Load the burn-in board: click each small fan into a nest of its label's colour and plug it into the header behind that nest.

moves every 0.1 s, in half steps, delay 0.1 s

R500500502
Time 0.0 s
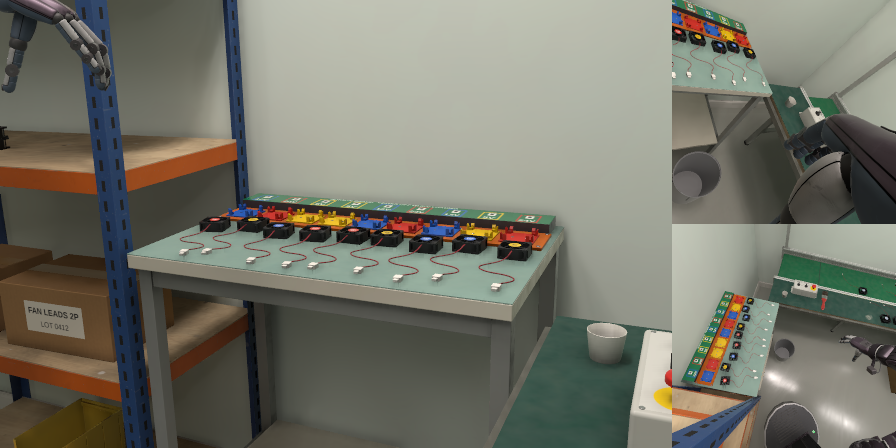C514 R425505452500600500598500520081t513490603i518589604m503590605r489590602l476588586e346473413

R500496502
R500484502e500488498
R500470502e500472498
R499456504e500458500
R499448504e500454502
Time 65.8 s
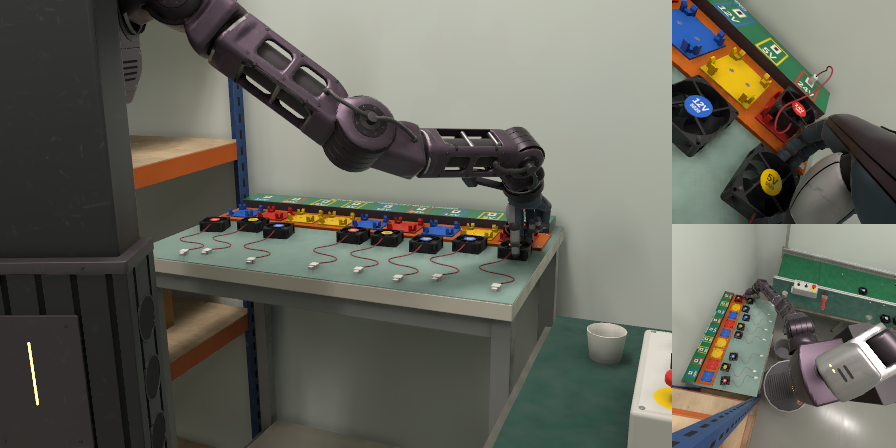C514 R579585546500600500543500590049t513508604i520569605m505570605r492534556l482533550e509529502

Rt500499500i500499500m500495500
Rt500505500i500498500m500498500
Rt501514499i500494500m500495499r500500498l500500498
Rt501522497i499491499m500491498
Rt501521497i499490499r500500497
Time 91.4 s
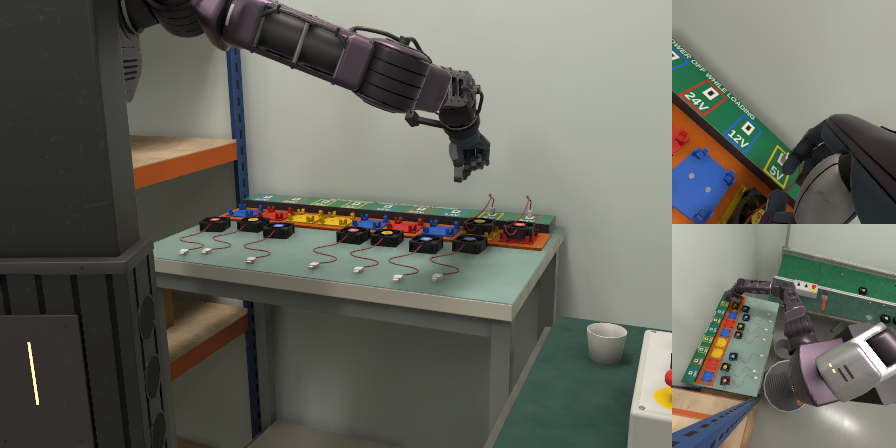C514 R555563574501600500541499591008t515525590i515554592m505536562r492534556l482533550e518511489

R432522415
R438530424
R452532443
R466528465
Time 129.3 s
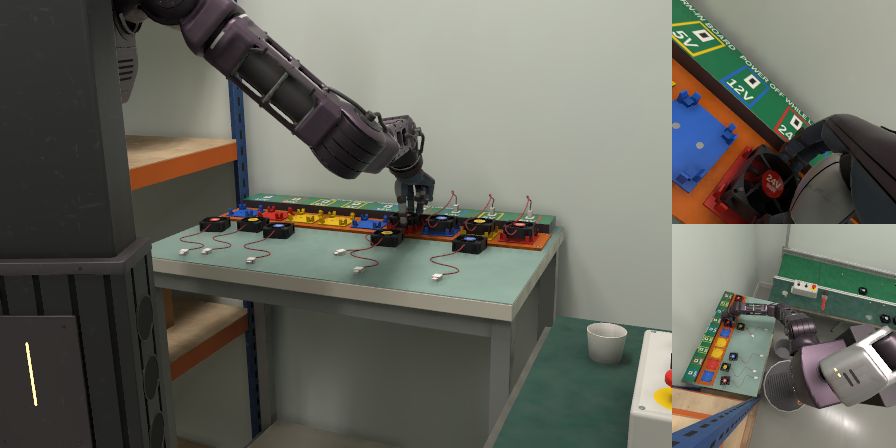C514 R535582592501600501542498591043t513508604i520564605m504563604r492536547l481536543e506532507

hold
hold
R498524498
R498512498
R498504498
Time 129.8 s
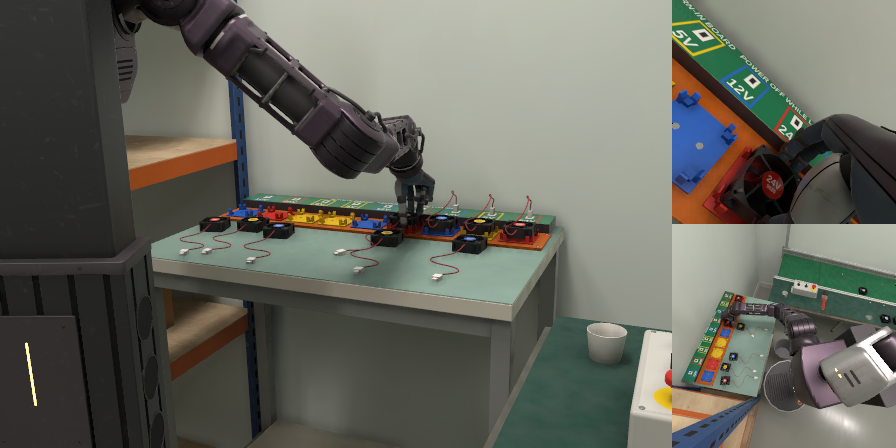C514 R535582592501600501542499591043t512507604i520563605m504563604r492536547l481536543e507532507

R498498498
R498498498
hold
hold
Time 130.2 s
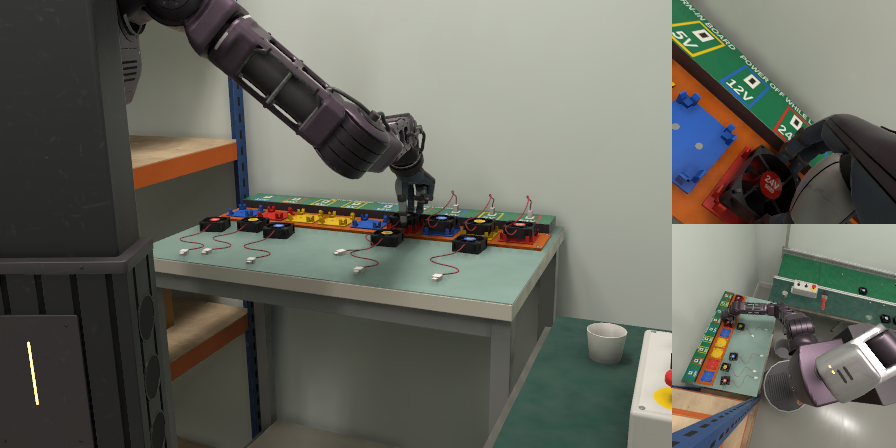C514 R536582592500600500542500591044t513508604i520564605m504563604r492536547l481536543e507532506

Rt502527495i499488498m501488497
Rt500499500i500499500m500499500
Rt500498500i500502500m500502500
Rt500496500i500504500m499504500
R498498500t500492499i500510500m499510500r500500501l500500501
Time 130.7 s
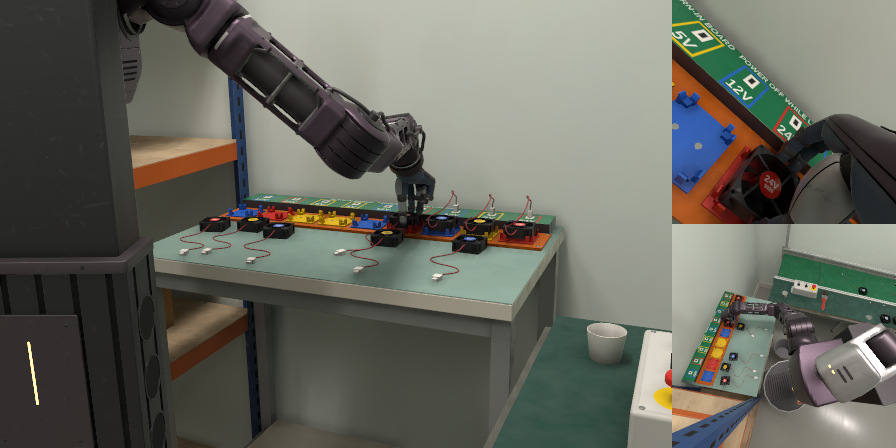C514 R536582591501600500542500591049t513504604i520567605m504566605r492536547l481536543e507532506

R498494500t500493500i500512500m500514500r500500503l501497503
R498484500t500498500i500507500m501509500r500498505l500499503
R496474499t499502500m501503500r500499503l501498504
R498466500t500503500r500498503
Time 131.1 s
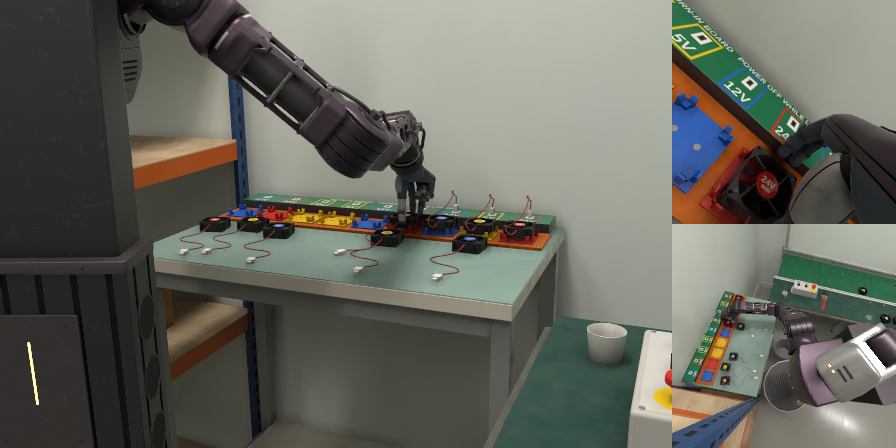C514 R535579591500600500542500591065t513500604i520577605m505578605r492535552l482534547e508531505

R498462502r500499503l501499503
R498470500m501499500
R498480500t500501500
R500490500r500500501l500500501
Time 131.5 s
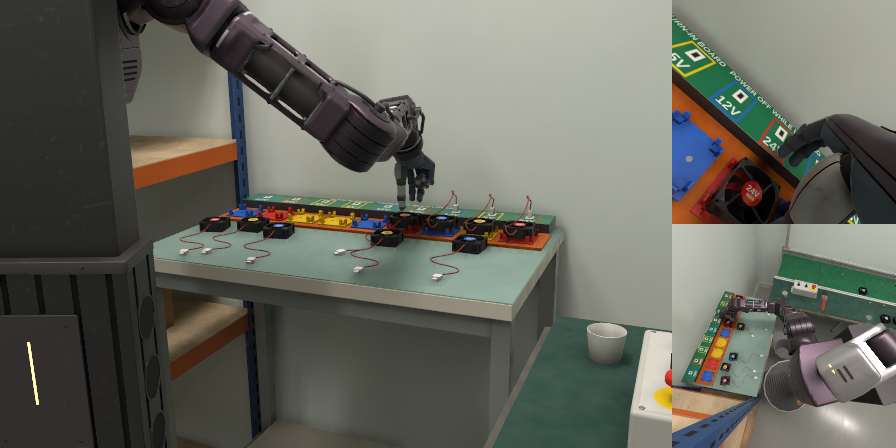C514 R535573591500600500542500591063t513501604i520577605m505577605r492534554l483533549e509529505

hold
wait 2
Ri500501500
Rt499497501i498504501m499490499
Rt500493501i496508500m498473487
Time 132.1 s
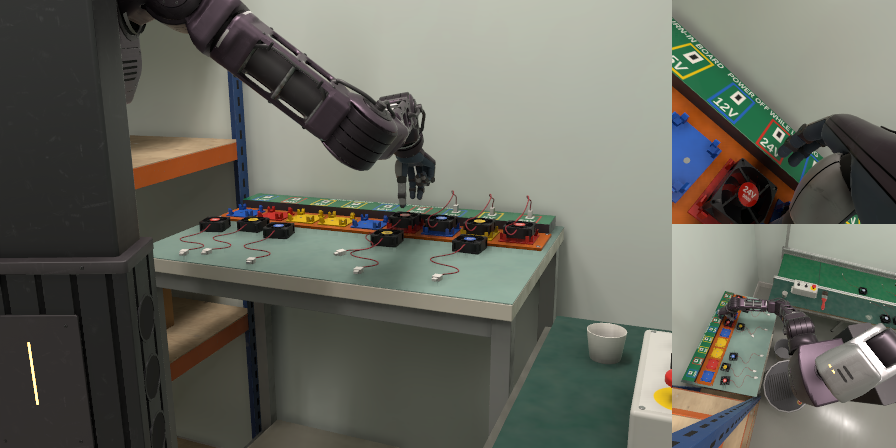C514 R536573591500600500542500591063t513501604i520579606m505574605r492534555l482533550e509529505

Rt500490499i494510498m499463468
Rt500491498i495507498m501473462
hold
hold
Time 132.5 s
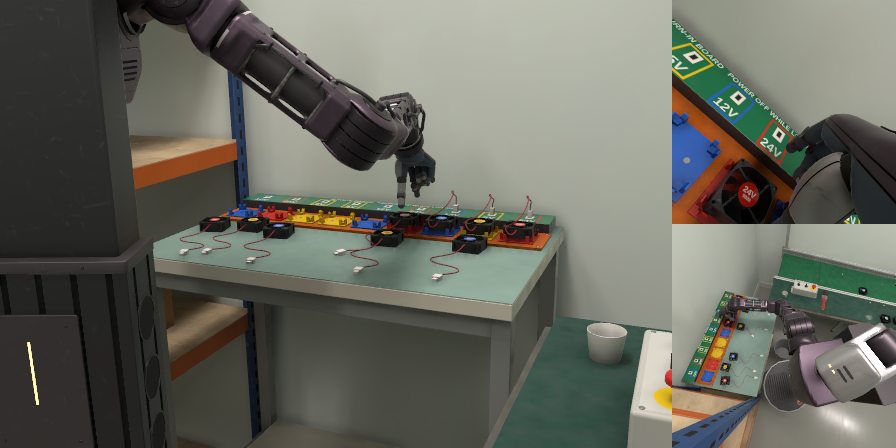C514 R536573591500600500542500591060t512490603i513589604m505537567r492534555l482533550e509529505

Rm500499496
hold
hold
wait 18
R487492485500492500500t500508500i499491499
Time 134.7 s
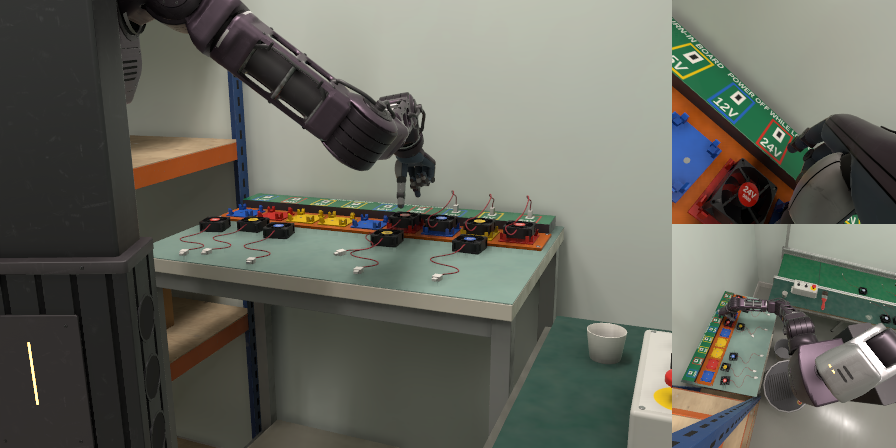C514 R536573591500600500542500591061t512489603i513589604m505536563r492534555l482533550e509529505

R477488471502482502500t501513497i500484491
R468486459504472503500t500516490i500485488
R462490458503466505500t500513488i500489489
R457492459503462505500t500511491i501490495
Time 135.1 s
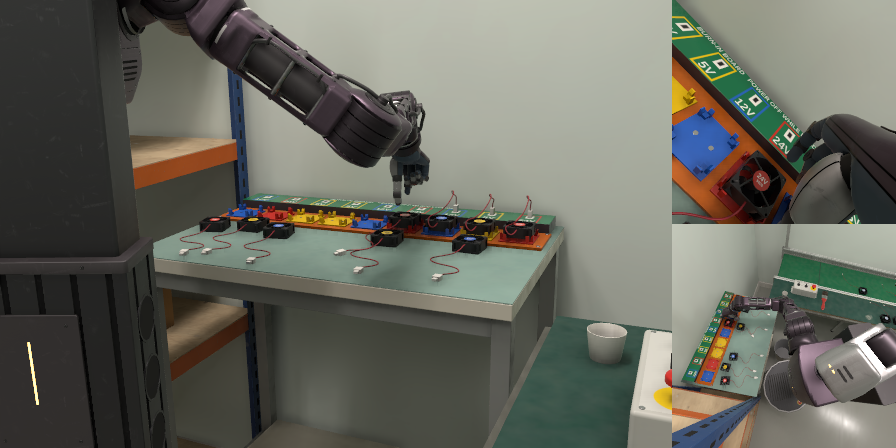C514 R530571584499600502526499597033t513507595i513570593m505536563r492534555l482533550e511525496

R459496463501460504500t501511495i501490498
R462498466501460504500t501510498i501495499
R462498468501458506500t501504499i501495500
R463500470501458506500t500501500i500496500
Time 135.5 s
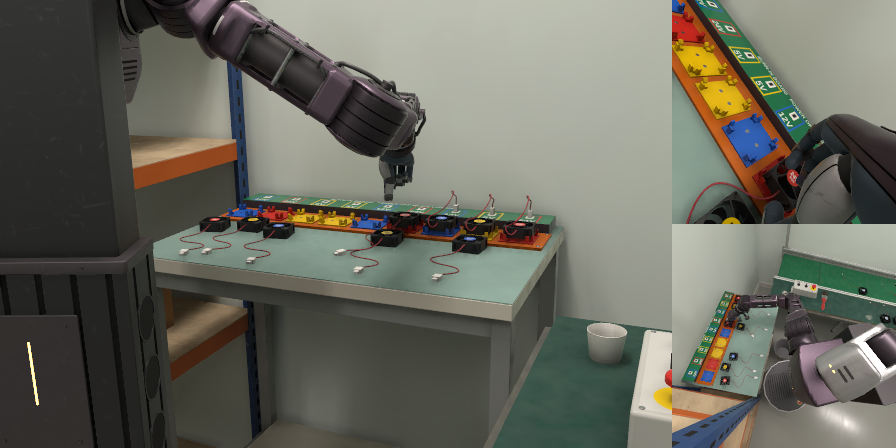C514 R522570577495600502498498600018t514518590i514561591m505536563r492534555l482533550e512521488

R463500472501458506500
R461502470501460506500t500501500
R459504469499460506500t500503500
R458508467499458506500t500504499i501495499m500500499l500500499
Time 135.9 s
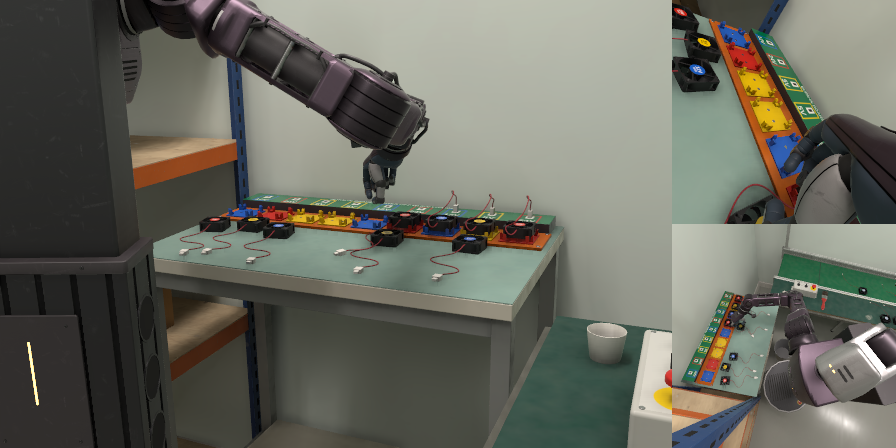C514 R515570571491600500470497595015t514519591i514558591m505536563r492534555l482533550e512519485

R458512465499458506500t500502500i500499500m500501500l500501500
R457520463499460506500t501504499i501496499m500500499
R457528461497464505500t500501500i499502500m500500501
R464534466497476504500
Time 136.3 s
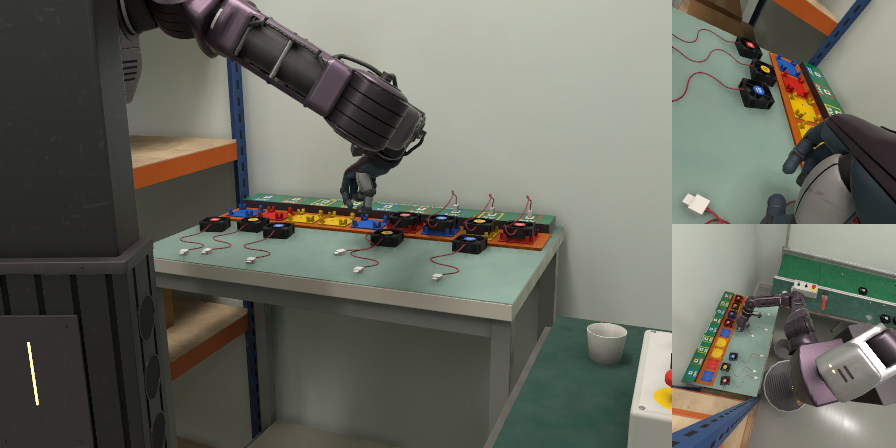C514 R506574563487599496445496584010t514523590i515555591m505536562r492534555l482533550e511519484

R475536474500488502500t500499501l500499500
R487524485500496500500
R495510495t500499500
hold
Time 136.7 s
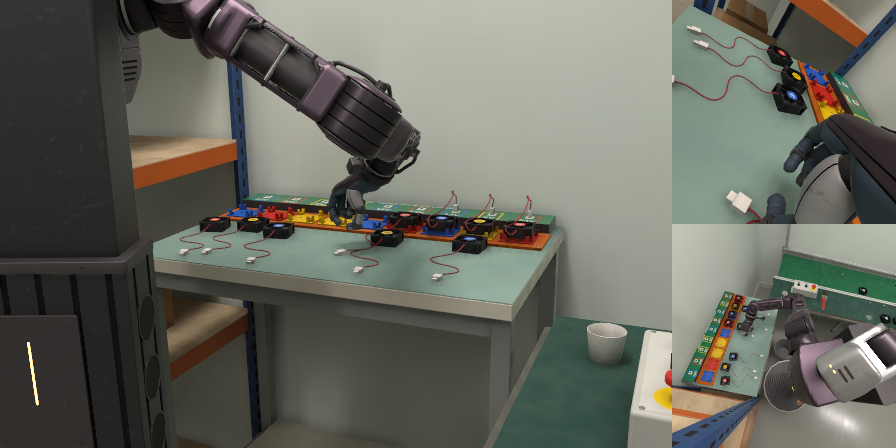C514 R503579559487599495441496580012t514522591i514557591m505536563r492534555l482532550e510521482

hold
hold
R496508497500504500500t500502500i500498500m500500499
R495518493500508500500t501508498i501493498m500500498r500500499l500501499
R494528489500514500500t500503499i500497499m500500499r499500500l500501500
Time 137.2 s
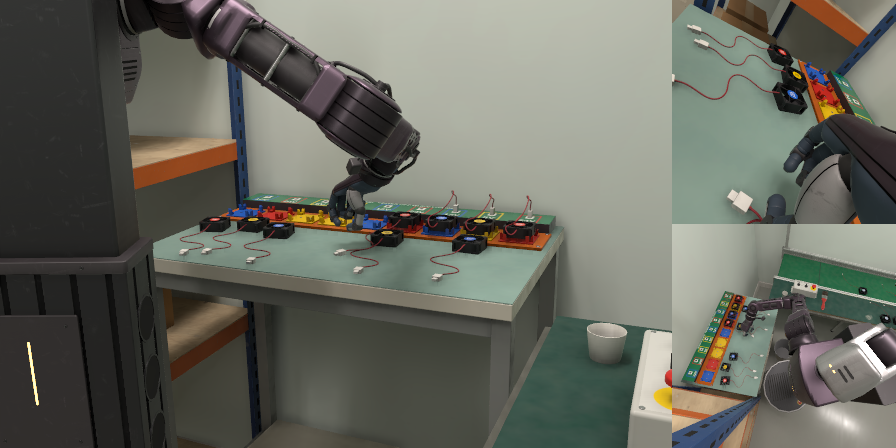C514 R503580559487599496442496581011t514522590i514556591m505536562r492534555l482532550e508522481

R495532487500516500500t501509497i501492497m500500498r500500498l500500498
R496532489500512500500t500498501i500502501m500500501r500500501l500500501
R497528493500506500500
R496518497i499504502
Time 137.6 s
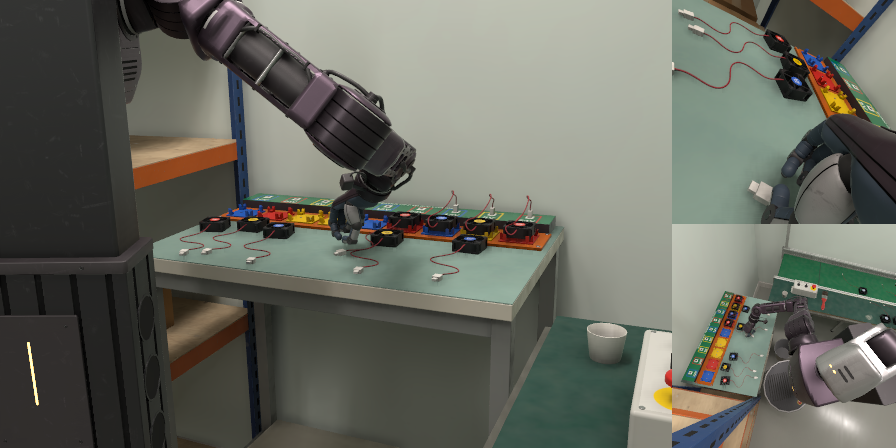C514 R503586556486599497449496586004t515528589i515552590m505536561r492534555l482533549e505525479

R496512499
hold
R498502502
hold
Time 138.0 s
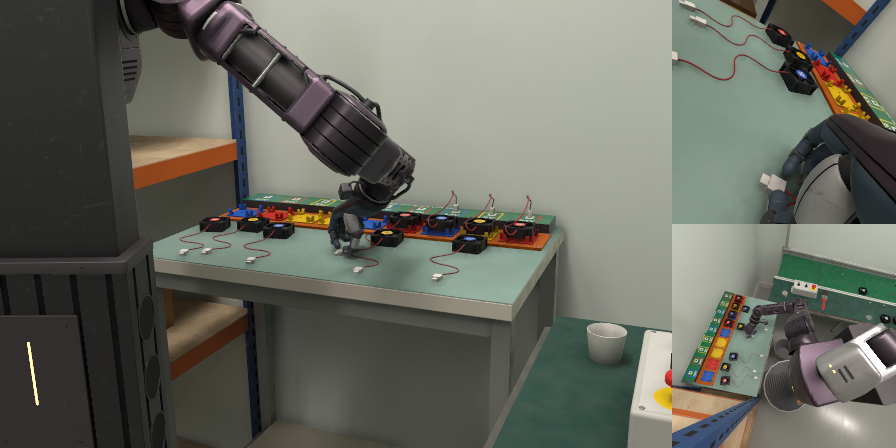C514 R502589556486599497450496586008t515525590i515554591m505536562r492534556l482533550e504526479

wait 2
R500500502
R502502502
R502508502
R500510500
R498508500
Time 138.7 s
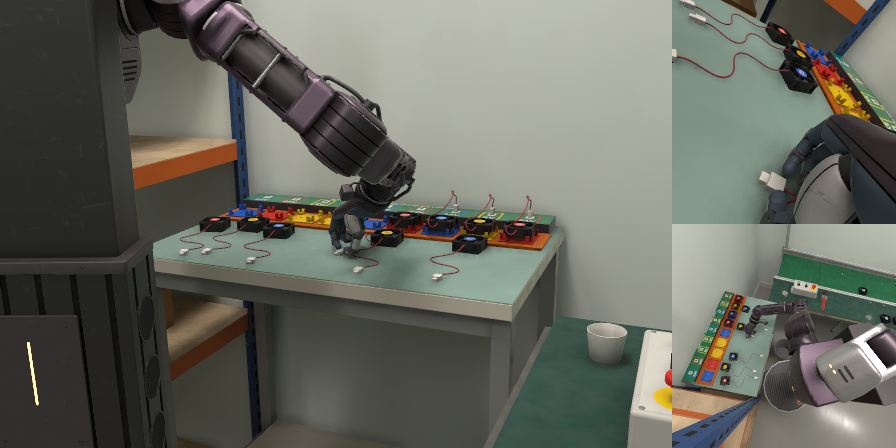C514 R503590556486599497450496586008t515525590i515554591m505536562r492534556l482533550e504526479

hold
hold
Rt500504500i500495500
R498500502
hold
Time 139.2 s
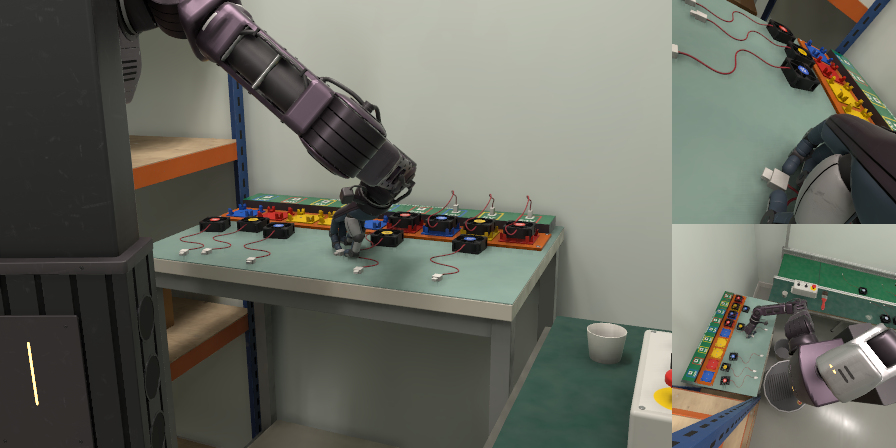C514 R503590556486599497450496586006t514526590i515552592m505536562r492534556l482533550e504526479

Ri501495500
Rt500500499i500498499l501500499
Rt501503498i501495497m500500498r500500498l501500498
Rt501506497i501494496m500500497
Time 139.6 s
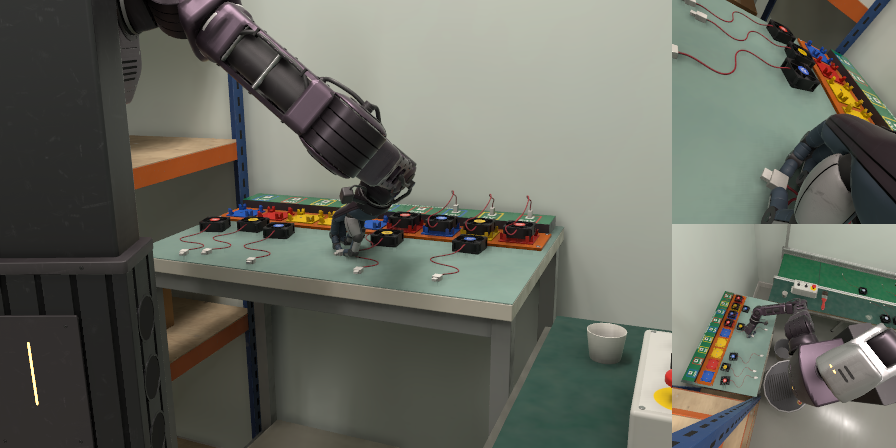C514 R503590556486599497450496586004t514527590i515550592m505536562r492534555l482533550e504526479

Rr500500497l500500498
Rt500507498i501493497m500500497l500500498
R498500502r500500498
Rm500500497r500500498l501500498
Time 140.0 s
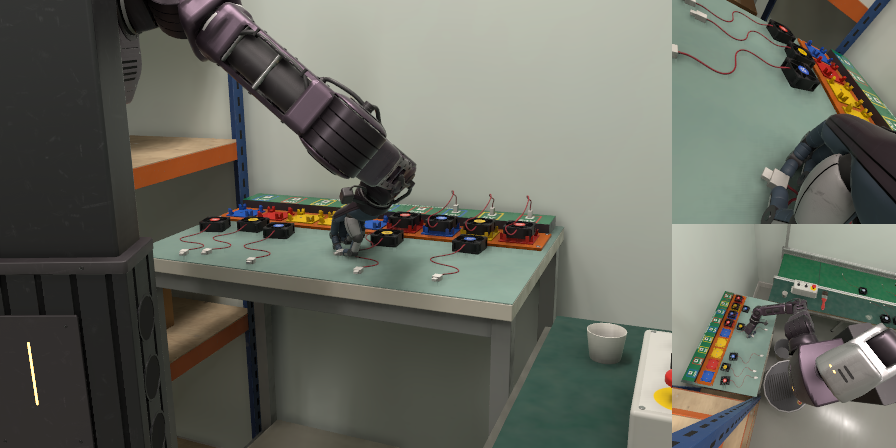C514 R503590556486599497450496586003t515528590i515549591m505536558r492534552l482533547e504527479

Rt501508497i502493497r500500498
hold
Rm500500498r500500498l500500498
R498494502
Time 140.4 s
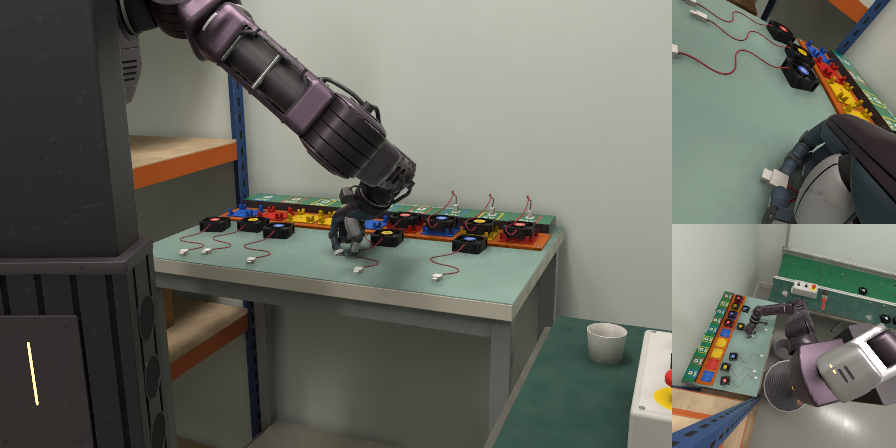C514 R503590556486599497450496586002t515528590i517549592m505536556r492533550l483533546e504527479

R498484502
R503466505501504496500m500501498r500501498l500501499
R510446512504512493500
R522436523506520489500
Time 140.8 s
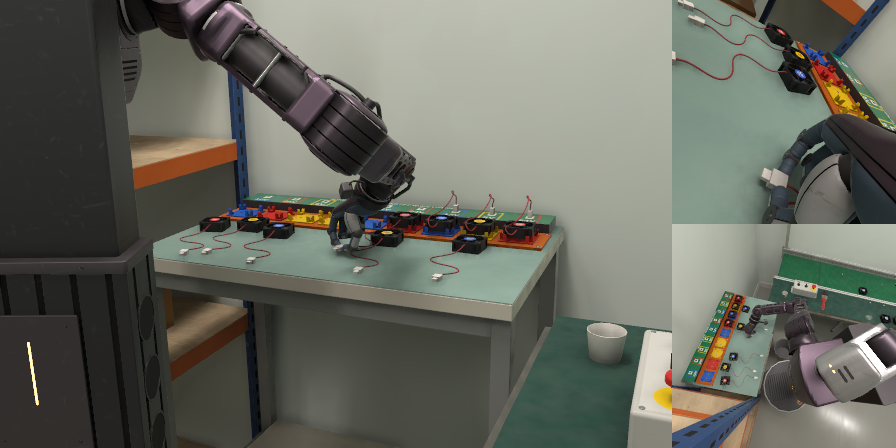C514 R503586557487599497451496587002t515528590i517549592m505537553r492534548l482534544e505524478

R533440537509528486500
R541456547510532482500i500492496m500501500r499501499l500501499
R545472552508532481500
R545484552508532481500
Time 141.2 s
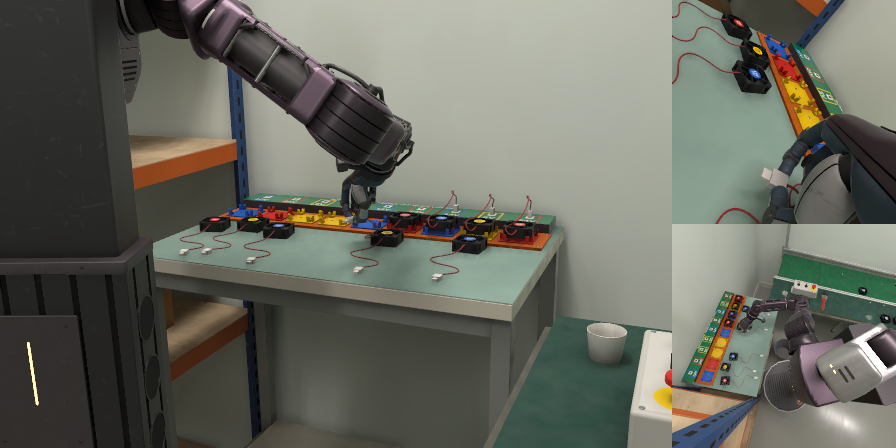C514 R511575564498600505469495595003t515528590i516549592m505538553r492535547l482535543e507522478

R545492552506534479500
R541494551507534477500
R539496549504534478500
R537498548504532478500
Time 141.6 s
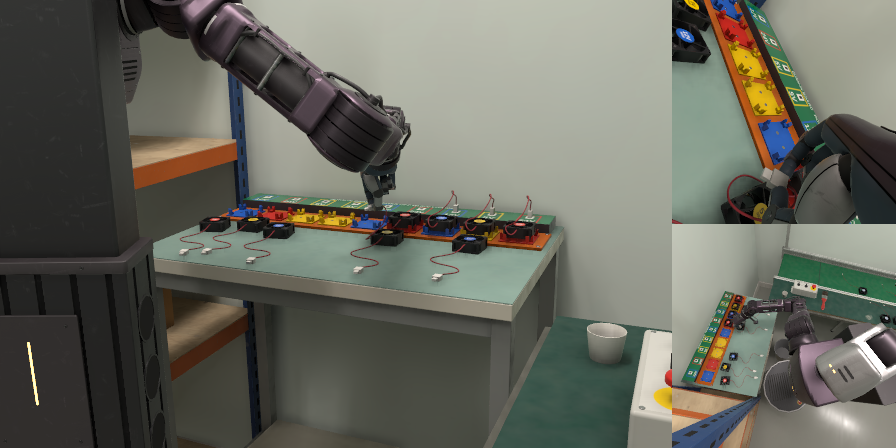C514 R520574575514599508490493599003t515528590i516549592m505538553r491535547l482535543e505528484

R537500550502532478500
R536502552501532476500
R538504553499534475500
R540504555498534477500
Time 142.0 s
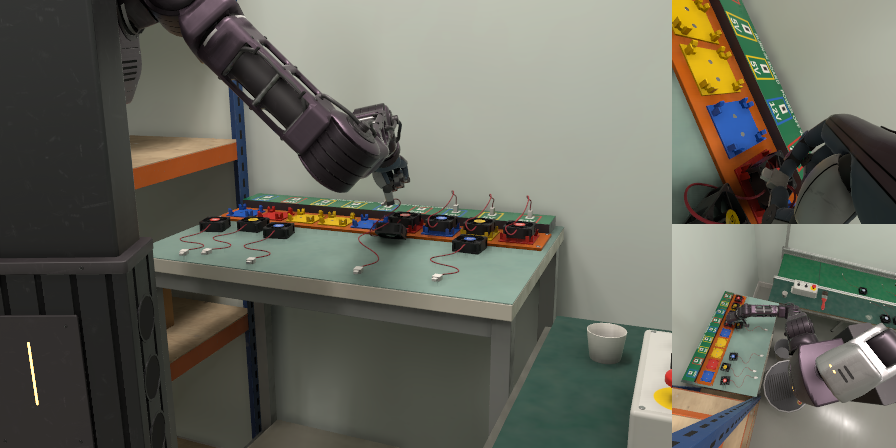C514 R529574585530595505512492599003t515528590i516549592m505538553r491535547l482535543e500537496

R539506557498532477500
R542508564497532477500
R545512568495532476500
R547514571496530479500
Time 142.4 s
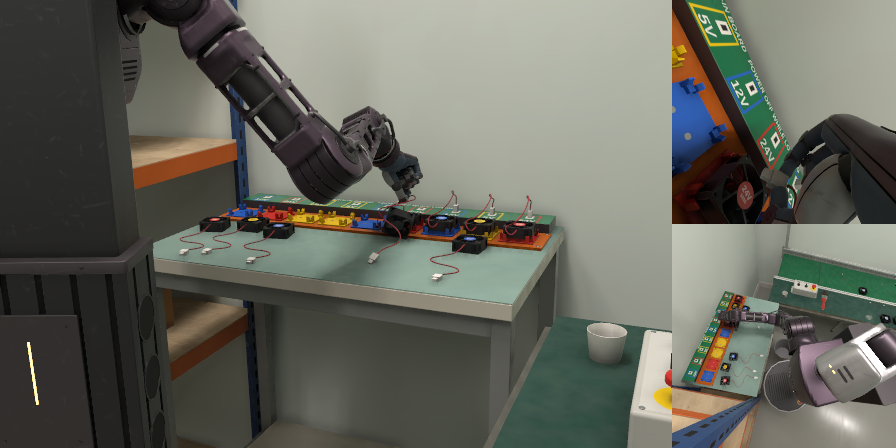C514 R538575597544590494533490594003t515528590i516549592m505538553r491535547l482535543e495542515

R543520570495526483500
R535522560496516487500
R524520544
R514514523
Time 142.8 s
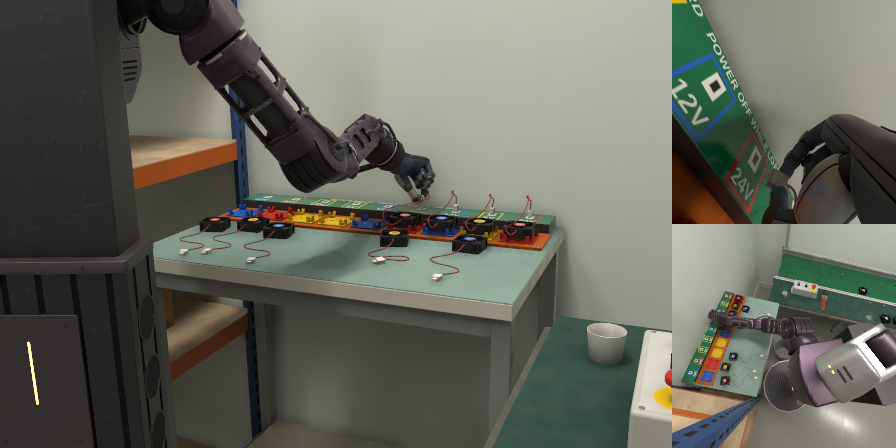C514 R546579610551584485546488588003t515528590i516549592m505538553r491535547l482535543e491540533

R505506507500500500500t502508496r500501500
hold
hold
hold
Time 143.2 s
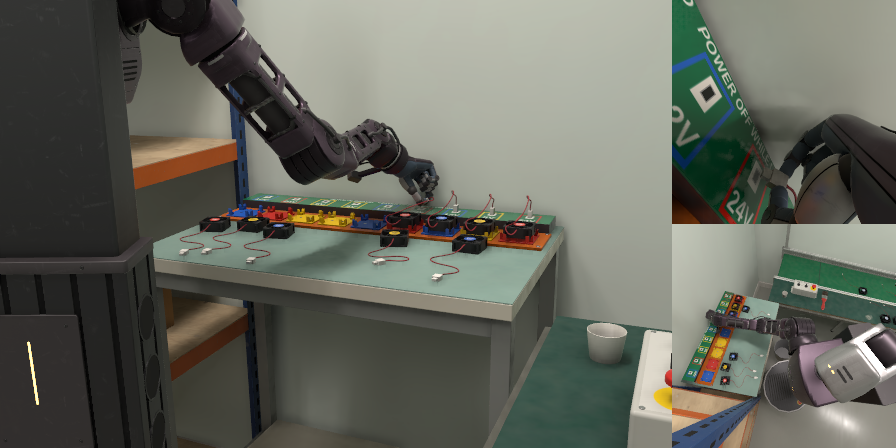C514 R547580612552584484546488588003t515528590i516549592m505538553r491536547l482535543e491540535

hold
hold
R498498498
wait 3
R501502496498500500500
R503504495496498501500
R503504496
